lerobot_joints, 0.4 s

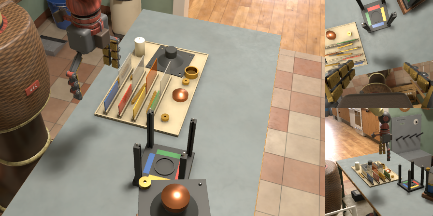R joints 6 7 25 106 0 42 -6, 521 -47 269, 0 0 -100, 0 -100 0, 132. Torso joints 325. Base. Camera 977 -569 881, -31 62 -72, 88 47 2
{"j1.pos": 5.5, "j2.pos": 7.0, "j3.pos": 24.8, "j4.pos": 105.9, "j5.pos": -0.1, "j6.pos": 42.2, "j7.pos": -5.5, "grip.pos": 100, "t1.pos": 324.9, "forward.pos": 0.0, "left.pos": 0.0, "turn_left.pos": 0.0}

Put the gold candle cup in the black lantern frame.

{"j1.pos": 2.9, "j2.pos": 5.7, "j3.pos": 23.3, "j4.pos": 105.3, "j5.pos": -0.1, "j6.pos": 45.8, "j7.pos": 1.0, "grip.pos": 70, "t1.pos": 324.9, "forward.pos": 0.2, "left.pos": 0.0, "turn_left.pos": 0.0}
